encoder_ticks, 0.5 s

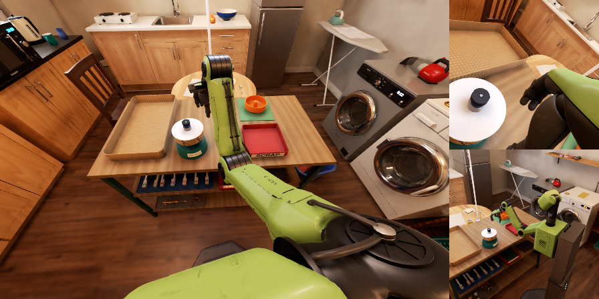R joints 51 -10 92 -107 -10, 638 -67 250, 0 0 -100, 96 26 0, 63, tips 15 8 125, 23 86 126, 6 86 125, -10 40 66. Torso joints 704. Base. Head -15 52. Camera 123 -19 632, 60 -16 -79, -26 -97 0
2624,1939,3100,831,1937,63,15,8,125,23,86,126,6,86,125,-10,40,66,704,0,0,2048,1878,2639

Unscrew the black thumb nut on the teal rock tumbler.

2623,1940,3101,831,1937,64,15,7,125,23,86,126,6,86,125,-10,40,67,704,0,0,2127,1879,2638
